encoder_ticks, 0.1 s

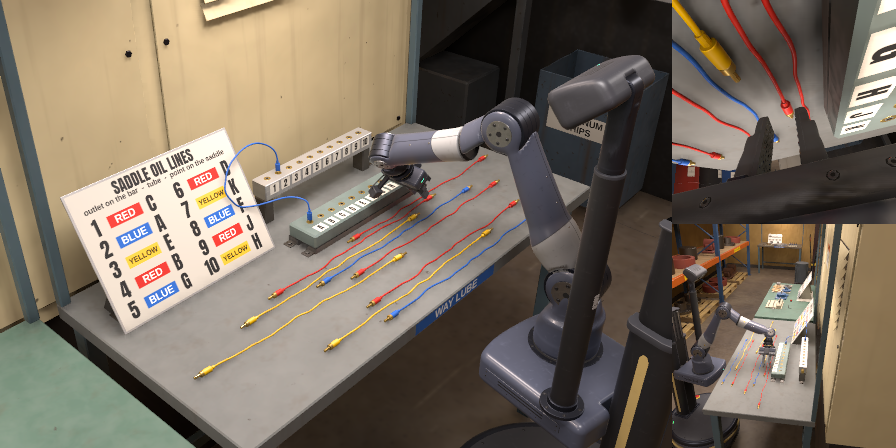R joints -16 38 74 -41 77 -72, 567 2 906, 12 -63 -77, 98 20 0, 24. Torso joints 368. Base. Camera -729 1206 1937, 68 -49 -54, -59 -81 0
1861,2475,2891,1584,2922,1226,24,368,0,0,2048

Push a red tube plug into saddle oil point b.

1869,2478,2893,1582,2913,1224,24,368,0,0,2048
